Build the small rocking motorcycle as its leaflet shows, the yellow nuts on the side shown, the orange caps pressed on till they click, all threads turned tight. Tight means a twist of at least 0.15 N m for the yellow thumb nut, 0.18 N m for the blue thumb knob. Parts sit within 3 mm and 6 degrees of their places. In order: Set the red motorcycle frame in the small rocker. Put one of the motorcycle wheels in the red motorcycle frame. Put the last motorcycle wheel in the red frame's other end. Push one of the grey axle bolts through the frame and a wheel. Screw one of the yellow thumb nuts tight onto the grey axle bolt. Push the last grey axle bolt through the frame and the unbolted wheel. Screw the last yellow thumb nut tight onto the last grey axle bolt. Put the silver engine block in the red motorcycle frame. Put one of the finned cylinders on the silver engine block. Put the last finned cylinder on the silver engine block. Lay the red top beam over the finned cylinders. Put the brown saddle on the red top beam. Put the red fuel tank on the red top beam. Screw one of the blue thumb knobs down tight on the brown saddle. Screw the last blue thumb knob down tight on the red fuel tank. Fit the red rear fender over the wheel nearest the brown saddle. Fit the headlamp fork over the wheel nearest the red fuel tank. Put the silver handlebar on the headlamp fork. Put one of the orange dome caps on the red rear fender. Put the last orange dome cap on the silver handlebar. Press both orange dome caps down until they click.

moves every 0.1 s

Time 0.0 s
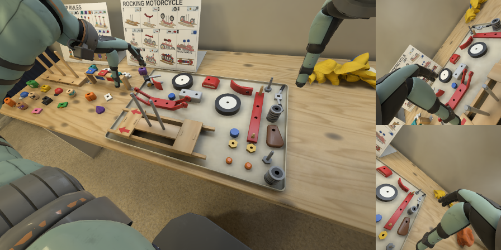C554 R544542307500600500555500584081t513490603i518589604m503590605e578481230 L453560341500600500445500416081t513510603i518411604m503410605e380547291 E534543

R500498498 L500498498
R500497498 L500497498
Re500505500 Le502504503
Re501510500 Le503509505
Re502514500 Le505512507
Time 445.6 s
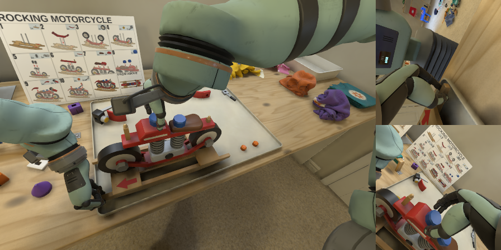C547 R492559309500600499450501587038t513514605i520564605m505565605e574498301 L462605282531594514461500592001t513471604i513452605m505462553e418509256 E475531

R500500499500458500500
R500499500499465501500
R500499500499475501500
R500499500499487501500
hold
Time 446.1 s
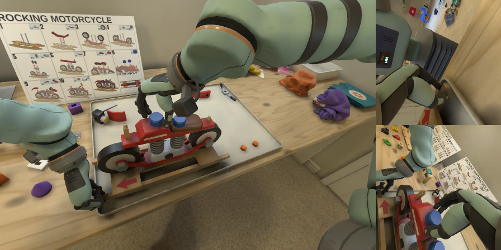C547 R492559309500600499415500553038t513514605i520564605m505565605e585506302 L462605282531594514461500592001t514471604i513452605m505462553e418509256 E475531

hold
R500499499500500500500
hold
Rt500504500i500498500m500498500
Rt500506500i500496500m500495500
R500499498499500499500i500496500
Rt500505500i500496500m500495500
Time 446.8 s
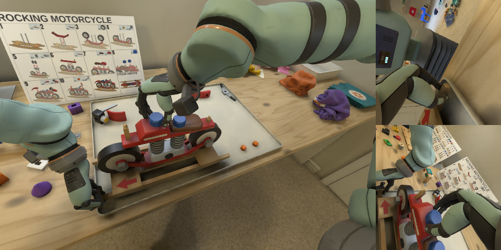C547 R492559309500600498415501553030t513518605i520561605m505561605e585506303 L462605282531594514461500592001t514471604i514452605m505462553e418509256 E475531

Rt500505500i500496500m500495500
Rt500499500i500496500m500501500
Rt500499500i500496500m500501500
Rt501505499i500499500m500497499
R500498498500502500500t501512497i499497499m500494498
R501498498500510500500m500494499
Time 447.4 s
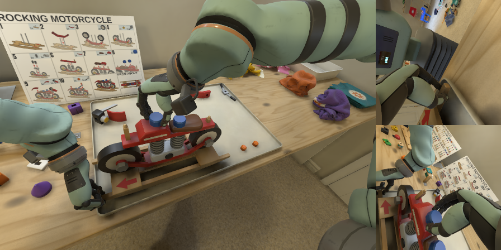C547 R492559309500600497417502556026t512520604i520558605m506559605e585506303 L462605282531594514461500592001t514471604i514452605m505462553e418509256 E475531

R500499499501520500500t501512498i499495499
R500499499501532500500t501511498m499493499e479484498
R500498499500540500500m499494498
R500499499500543500500t502513497i499494499m500493498
R500499499501544499500t502514496i499493498m500492497
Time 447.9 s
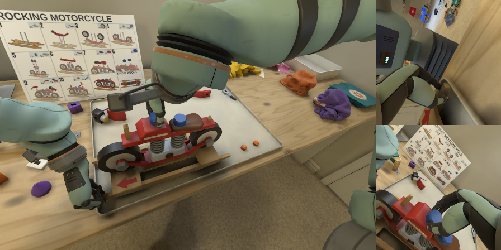C547 R492559309498600498470502596025t512521605i520558605m505559605e574497301 L462604282531594514461500592001t514471604i514452605m505462553e418508255 E475531

R500499499501544499500t502516496i499492498m500492497
R500499499501544499500
R501499499501544499500
R501499499500544500500
R501499499500544500500
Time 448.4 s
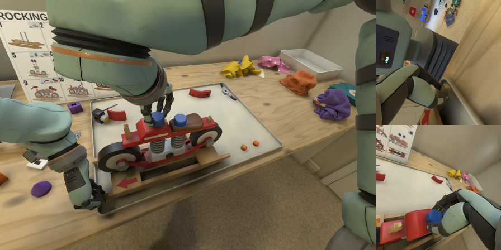C547 R492559309498600500545501589024t513521605i520557605m505558605e552491298 L462604282531594514461500592001t513471604i513452605m505462553e419508255 E475531

R501499498501543499500
R501499498501543499500
R501499499500543500500
R501499498500543500500
R501499498500543499500
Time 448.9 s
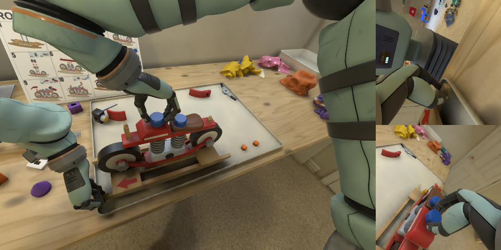C547 R492559309499600501598500517024t513521605i520558605m505558605e539494298 L462604281531594514461500592001t513471604i513452605m505462553e419508255 E475531

R501499498501543500500
R501499499501543500500
R501499499500543500500
R501499498500543500500
R501499498500543500500
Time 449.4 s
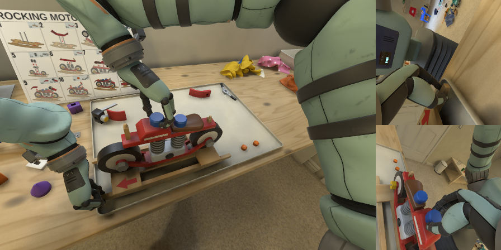C547 R492559309501600502579500438024t513521605i520558605m505558605e540503305 L462604281531594514461500592001t513471604i513452605m505462553e419508255 E475531

R501499498500543500500t500516496
R501499498500543500500
R501499498500543500500
R500499498500544500500
R500499498500544500500
